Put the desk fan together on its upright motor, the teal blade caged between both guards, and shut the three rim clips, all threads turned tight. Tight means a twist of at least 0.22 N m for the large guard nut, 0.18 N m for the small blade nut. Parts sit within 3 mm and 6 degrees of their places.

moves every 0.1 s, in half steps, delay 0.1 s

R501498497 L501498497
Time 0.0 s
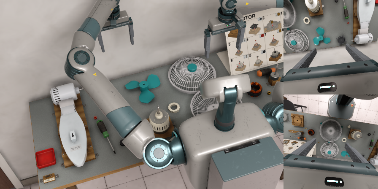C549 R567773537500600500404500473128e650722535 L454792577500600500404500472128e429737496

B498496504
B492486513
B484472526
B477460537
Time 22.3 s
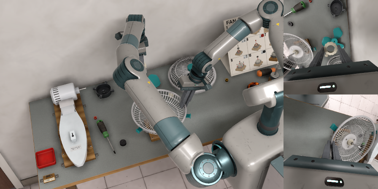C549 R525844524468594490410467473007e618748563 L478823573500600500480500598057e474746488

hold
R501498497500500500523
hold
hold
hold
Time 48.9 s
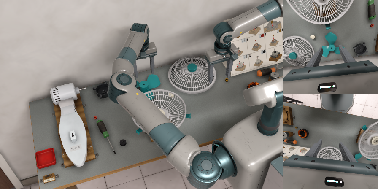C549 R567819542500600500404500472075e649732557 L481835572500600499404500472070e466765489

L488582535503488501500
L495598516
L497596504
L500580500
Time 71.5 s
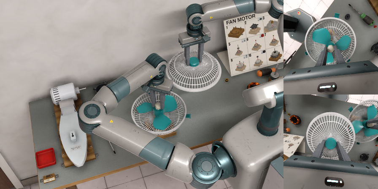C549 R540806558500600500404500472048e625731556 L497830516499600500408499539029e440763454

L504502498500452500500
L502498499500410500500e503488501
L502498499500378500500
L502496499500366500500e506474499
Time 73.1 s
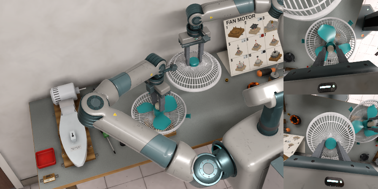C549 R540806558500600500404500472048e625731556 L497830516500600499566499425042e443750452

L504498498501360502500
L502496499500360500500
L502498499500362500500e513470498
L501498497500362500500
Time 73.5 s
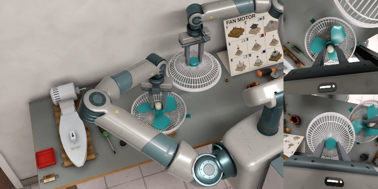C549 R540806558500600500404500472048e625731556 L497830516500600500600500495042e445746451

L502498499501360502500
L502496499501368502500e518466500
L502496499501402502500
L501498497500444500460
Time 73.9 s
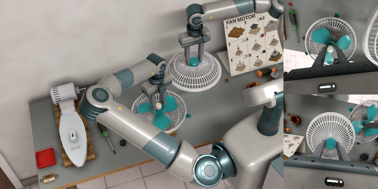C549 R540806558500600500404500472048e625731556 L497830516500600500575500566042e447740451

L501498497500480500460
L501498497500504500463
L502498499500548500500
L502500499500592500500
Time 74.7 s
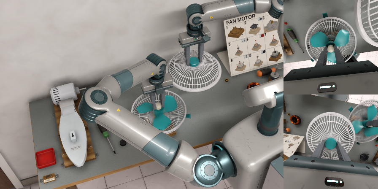C549 R540806558500600500404500472048e625731556 L497830516500600500599500516028e446742451

L504500498499646498500e487534506
L504500498499646498500
L504500498499646498500
L504500498499646498500e490534507
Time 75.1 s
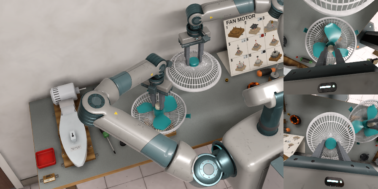C549 R540806558500600500404500472048e625731556 L497830516500600500578500438028e444748451

L504500498499646498500
L504500498499644498500
L504500498499644498500e493532508
L504500498500644500500
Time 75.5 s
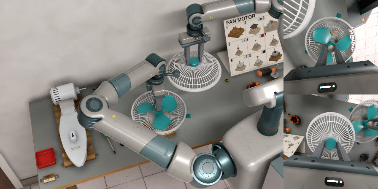C549 R540806558500600500404500472048e625731556 L497830516500600500507500400028e442753452

L504500498498646501500
L504500498498646501500e496526511
L504500498498646501500
L504500498498646501500
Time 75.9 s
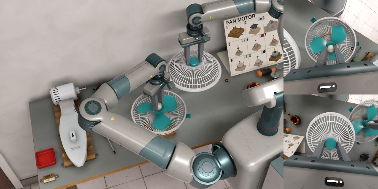C549 R540806558500600500404500472048e625731556 L497830516500600500431500427028e441758452

L504500498498646501500e496528509
L504500498498646501500
L504500498498646501500e497522508
L504500498498638501500
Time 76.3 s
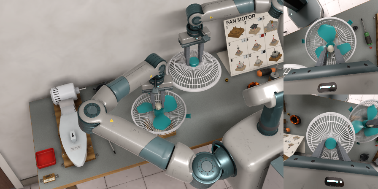C549 R540806558500600500404500472048e625731556 L497830516500600500400500502028e440762453

L504500498500598500500
L504500498500554500500
hold
hold
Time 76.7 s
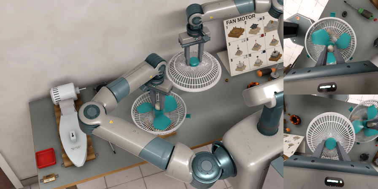C549 R540806558500600500404500472048e625731556 L497830516500600500415500553028e439764454

hold
hold
L504500498500498500514
L504500498500488500500
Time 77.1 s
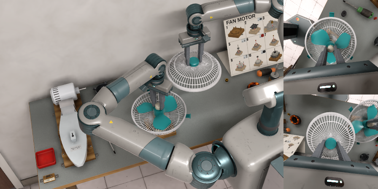C549 R540806558500600500404500472048e625731556 L497830516500600500416500554031e439765454

L502498499500450500500e503492501
L501496497501406502500
L501496497501374502500e506476499
L501498497500360500500
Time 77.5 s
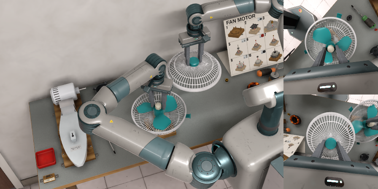C549 R540806558500600500404500472048e625731556 L497831516500600500403500524042e439764454

L502498499500356500500
L502498499500356500500e504482500
L502498499500356500500
L502498499500356500500e505476497
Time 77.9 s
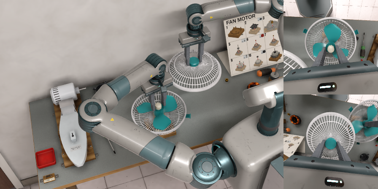C549 R540806558500600500404500472048e625731556 L497830516500600500416499446042e440760453

L504498498500354500500
L502498499500354500500e508472498
L502498499500354500500
L502496499501356502500
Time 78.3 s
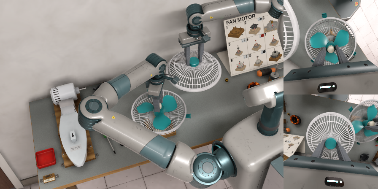C549 R540806558500600500404500472048e625731556 L497831516500600499483499401042e441756453

L503498496501356502500e508474498
L503498496501356502500
L502498499502356499500e510474497
L502498499502354499500
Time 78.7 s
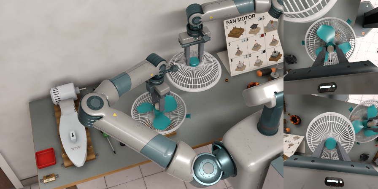C549 R540806558500600500404500472048e625731556 L497831516500600499561500421042e442751452

L502498499502354499500e513470498
L501498497500354500500
L502498499500356500500
L502498499500356500500e516468501
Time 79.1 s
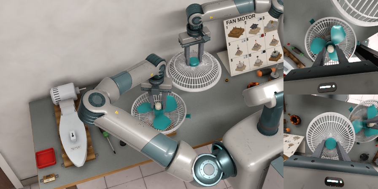C549 R540806558500600500404500472048e625731556 L497831516501600500600499492042e444746451

L502498499500356500500
L502498499500354500500
L501498497500354500500e524462504
L502496499501356502500
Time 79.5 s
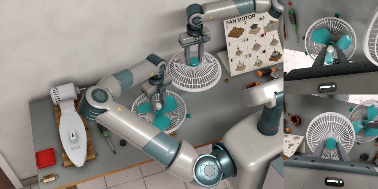C549 R540806558500600500404500472048e625731556 L497831516501600500573499568042e447741450

L501496497501356502500
L503498496500362500500
L502498499500398500500
L502498499500442500460
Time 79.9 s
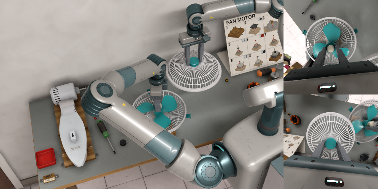C549 R540806558500600500404500472048e625731556 L497831516500600501501499600042e450734450

L502498499500480500460
L501498497500504500470
L502498499500548500500
L502498499500592500500e485528505
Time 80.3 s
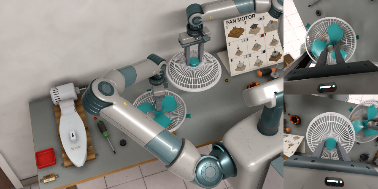C549 R540806558500600500404500472048e625731556 L497830516500600501488499599028e452732450

L502498499500626500500
L502498499500640500500
L502498499500644500500e480542505
L502498499500646500500
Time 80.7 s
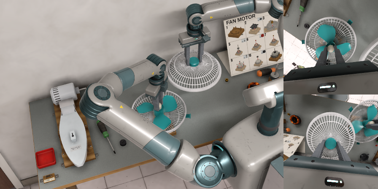C549 R540806558500600500404500472048e625731556 L497830516500600501554499584028e448737450

L502498499500646500500
L502498499500646500500e484538508
L502498499500646500500
L502498499500646500500
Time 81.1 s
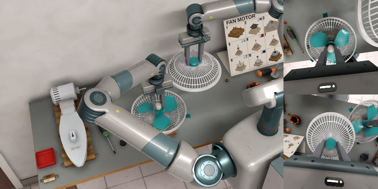C549 R540806558500600500404500472048e625731556 L497830516500600500599499517028e445744450

L504498498500646500500e491532509
L504498500500646500500
L504498500500644500500
L504498500500644500500e491532509
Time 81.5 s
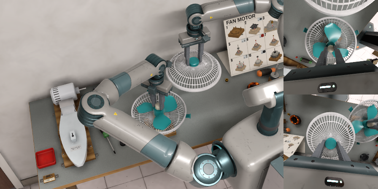C549 R540806558500600500404500472048e625731556 L497831516500600500579500438028e443749451

L504498500500646500500
L504498498500646500500e492530506
L504498498500646500500
L504498498500646500500e495528507
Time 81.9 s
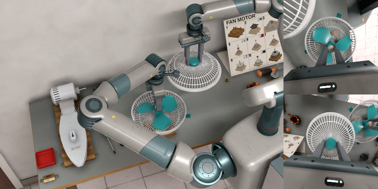C549 R540806558500600500404500472048e625731556 L497831516500600500508500400028e441754452

L504498498500646500500
L504498498500646500500e497522508
L504498498500646500500
L504498498500646500500
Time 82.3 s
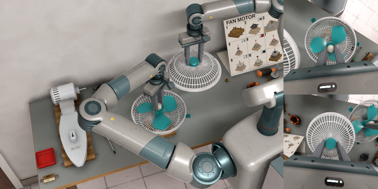C549 R540806558500600500404500472048e625731556 L497831516500600500431500427028e440758453

L504498498500646500500e497526508
L504498498500646500500
L504498498500646500500
L504498498500638500500e496524506
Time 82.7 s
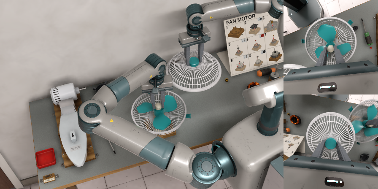C549 R540806558500600500404500472048e625731556 L497831516500600500400500502028e440762453

L503498496500598500500
L503498496500554500500
hold
hold
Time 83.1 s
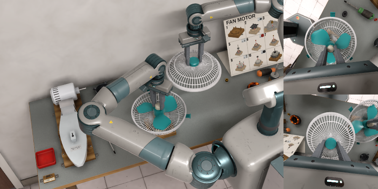C549 R540806558500600500404500472048e625731556 L497831516500600500415500552028e439765454

hold
hold
L503498496500498500514
L503498496500488500500
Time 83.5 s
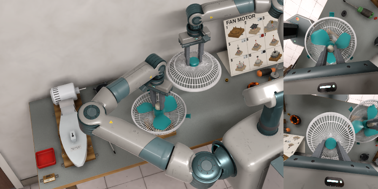C549 R540806558500600500404500472048e625731556 L497831516500600500416500554031e439765454

L502498499500452500500
L502498499500410500500e505486502
L502498499500378500500
L502498499500364500500
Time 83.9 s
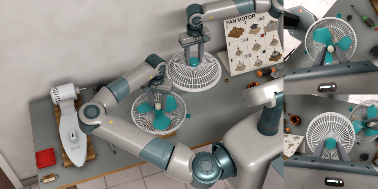C549 R540806558500600500404500472048e625731556 L497831516500600500403500525042e439764453

L502498499500360500500e507478501
L502498499500358500500
L502498499500358500500
L502498499500358500500e507476501
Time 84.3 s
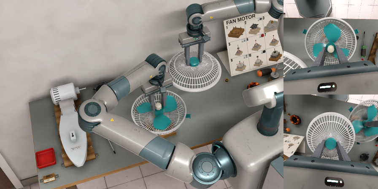C549 R540806558500600500404500472048e625731556 L497831516500600500414500448042e440760453

L502498499500358500500
L501496497500358500500
L503498496500358500500e508476498
L503498496500358500500
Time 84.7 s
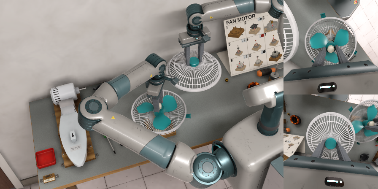C549 R540806558500600500404500472048e625731556 L497831516500600500479500402042e441756453

L502498499500358500500
L502496499500358500500e509476500
L502496499500358500500
L502496499501358502500e512470501
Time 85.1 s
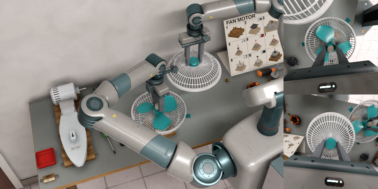C549 R540806558500600500404500472048e625731556 L497831516501600499556499417042e442752452

L502498499501358502500
L504498498500358500500e513470500
L504498498500360500500
L502498499500360500500
